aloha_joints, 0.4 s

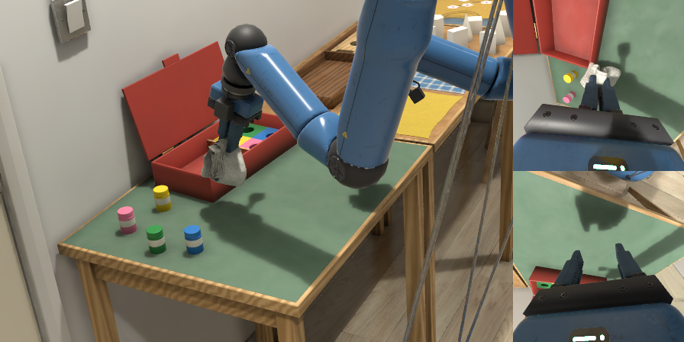R joints -28 -21 138 0 -100 0, 318 -88 112, 26 14 -96, -47 88 0, 60. L joints -24 14 107 -6 -102 106, 531 41 144, 33 -3 -94, -94 10 -33, 11. Torso joints 683. Base. Camera -354 1289 853, 49 -74 -45, -86 -50 -11
[-0.415, 0.238, 1.874, -0.103, -1.788, 1.843, 0.12, -0.493, -0.367, 2.406, 0.001, -1.742, 0.004, 0.64, 0.683, 0.000, 0.000, 0.000]

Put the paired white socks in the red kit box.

[-0.473, 0.439, 1.555, -0.141, -1.602, 1.910, 0.06, -0.493, -0.368, 2.407, 0.001, -1.741, 0.004, 0.64, 0.683, 0.000, 0.000, 0.000]
